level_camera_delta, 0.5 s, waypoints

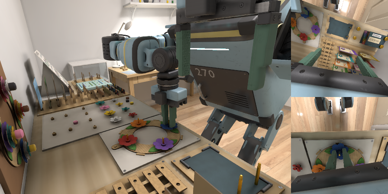R 60 275 524, 0 100 0, 66 0 -75, 19. L 98 58 258, 0 100 0, 55 0 -84, 110. Base. Camera 298, -2 33 94, 100 7 0

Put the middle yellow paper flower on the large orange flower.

R467468519 L500500500 B499500500
